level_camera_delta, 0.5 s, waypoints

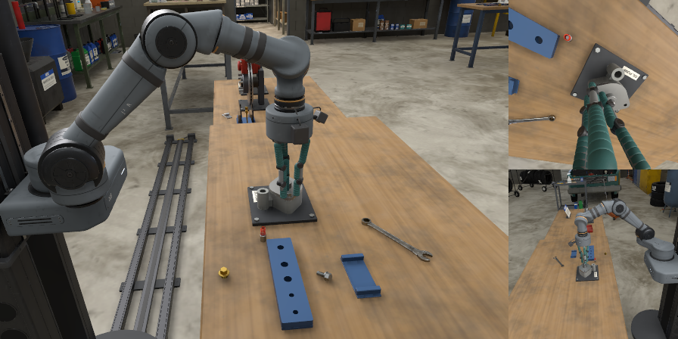R 68 454 775, 1 100 1, -97 0 25, 21. Base. Camera 525, -1 46 89, 100 3 0

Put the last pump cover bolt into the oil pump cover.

R501486498500501500499 B500500500
